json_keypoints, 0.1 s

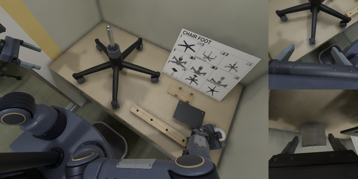R 532 -621 36, 56 -55 -62, 70 71 0, 88. L 276 335 285, 49 -37 -79, -60 -80 0, 110. Base. Camera 221 -301 743, 36 27 -89, 57 -82 -2
{"right": {"points": [464.4, -555.3, 110.1, 493.7, -660.0, 36.1, 569.3, -582.9, 35.7]}, "left": {"points": [216.8, 380.0, 379.5, 236.8, 283.4, 285.3, 314.8, 387.1, 284.8]}, "base": [0.0, 0.0, 0.000]}

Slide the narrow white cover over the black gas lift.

{"right": {"points": [464.1, -554.9, 109.4, 507.5, -645.4, 35.4, 555.1, -596.8, 35.2]}, "left": {"points": [216.9, 380.1, 379.5, 236.8, 283.3, 285.4, 314.9, 387.1, 284.7]}, "base": [0.0, 0.1, 0.000]}
